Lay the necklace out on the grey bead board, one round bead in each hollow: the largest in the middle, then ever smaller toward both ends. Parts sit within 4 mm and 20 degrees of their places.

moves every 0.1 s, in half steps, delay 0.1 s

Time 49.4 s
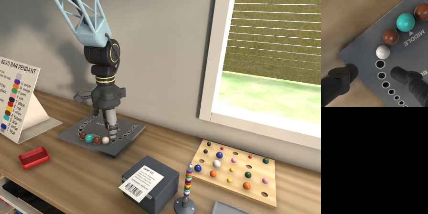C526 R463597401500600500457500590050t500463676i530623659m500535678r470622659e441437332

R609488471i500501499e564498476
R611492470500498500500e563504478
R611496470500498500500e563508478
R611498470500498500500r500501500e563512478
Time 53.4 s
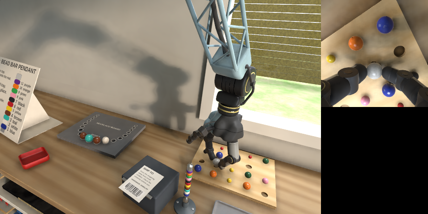C526 R554607376500600500452500587021t500477676i530615665m500521678r470618663e495459314

R498464499
R498466499
R500472500
R500484500
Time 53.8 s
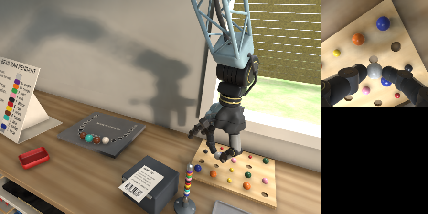C526 R554600376500600500452500588021t500477676i530611667m500521678r470611667e494454313

hold
hold
hold
R489498503500502500500
R475496506500504500500
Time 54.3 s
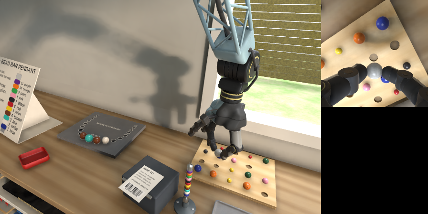C526 R554598376500600500452500588021t500477676i530611667m500521678r470611668e493453312

R455494512500508500500
R437492518500514500500e457476523
R418492522500518500500
R404490525498520499500
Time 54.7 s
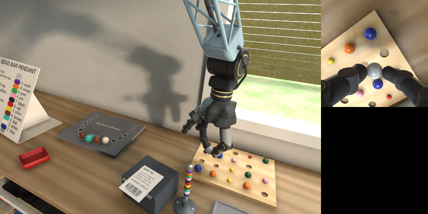C526 R548597378500600500456500590021t500477676i530611667m500521678r470611668e488450315

R396492527497522501500
R393494528499522502500
R392498530500522500500
R394500531500524500500
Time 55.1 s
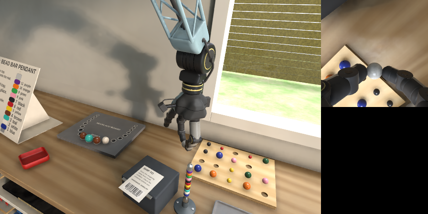C526 R528596383500600500470500595021t500477676i530611667m500521678r470611668e475443320

R393500532499524502500
R393502532499524502500
R394502531499524502500
R396502532500524500500
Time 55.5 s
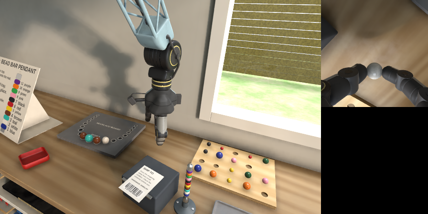C526 R503596391500600500489500599021t500477676i530611667m500521678r470611668e461439326

R396504532500524500500e418496529
R393502532499524502500e417498528
R393500532497524501500e421498524
R396500532498526499500
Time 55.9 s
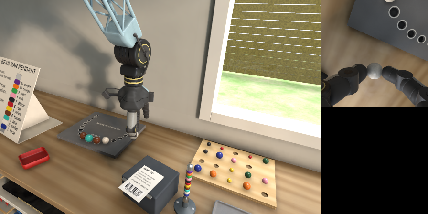C526 R481596398500600500507500600021t500477676i530611667m500521678r470611668e444438332

R396500532500526500500
R393498532500524500500
R395496534500524500500
R395496534500526500500
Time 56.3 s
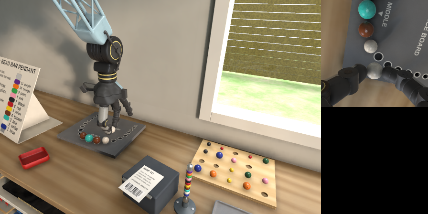C526 R459596405500600500526500597021t500477676i530611667m500521678r470611668e429438336

R398496531500524500500
R404496530500522500500
R419496525500520500500
R434498520500516500500
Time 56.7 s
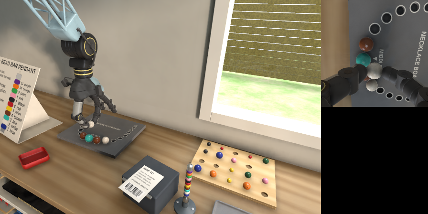C526 R438595412500600500543500590021t500477676i530611667m500521678r470611668e413440338

R452500513500512500500
R470500510502508501500
R485498505
hold
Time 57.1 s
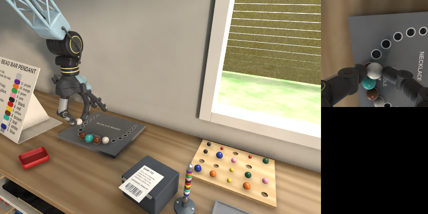C526 R427595415500600500551500586021t500477676i530611667m500521678r470611668e405441339

hold
hold
R503514502
R504526505
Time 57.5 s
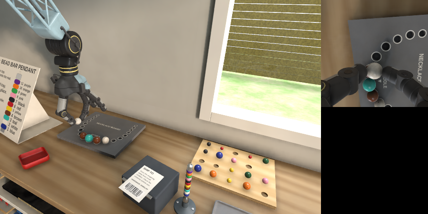C526 R426595415500600500551500586021t500477676i530611667m500521678r470611668e405441339

R504538505
R502540504
R500540500e496530518
R500536500500500500500
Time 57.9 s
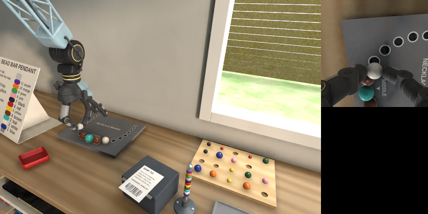C526 R427603416500600500551500586021t500477676i530611667m500521678r470611668e406446342

R500526500
R501516498
R500506500
hold
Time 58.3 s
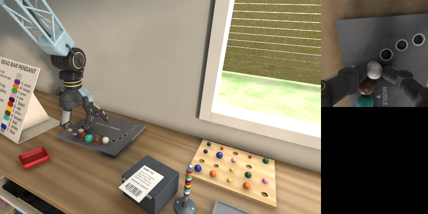C526 R427608416500600500551500586021t500477676i530611667m500521678r470611668e406450345

R500500500
hold
Rt500503499m500496499
Rt500501500m500499500
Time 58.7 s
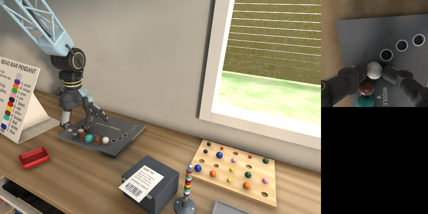C526 R427608416500600500551500586021t500477676i530611667m500521678r470611668e406450345

R500502500t500499500m500501500
hold
Rt500499500m500501500
Rt500499500m500501500
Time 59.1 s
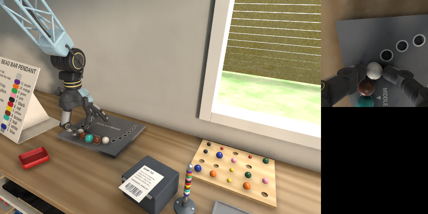C526 R427608416500600500551500586024t500475676i530611667m500522678r470611668e406450345

Rt500497500m500503500
R500490500t500492500i500504497m500506500r500505497
R503478499t500490500i500509494m500509500r500509493
R504464498t500490500i500511492m500510500r500510492
R512456496500498500500i500508493r500508493
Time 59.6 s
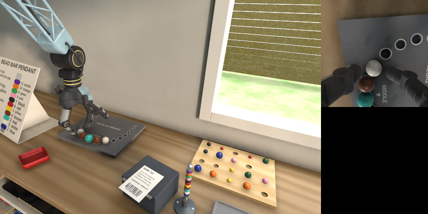C526 R427605416500600500551500586038t500468676i530618663m500529678r470617664e406449344

R535454489500490500500i500504496r500506495
R562458480500482500500i500503497
R586468471499478502500
R600476468499474502500r500501499
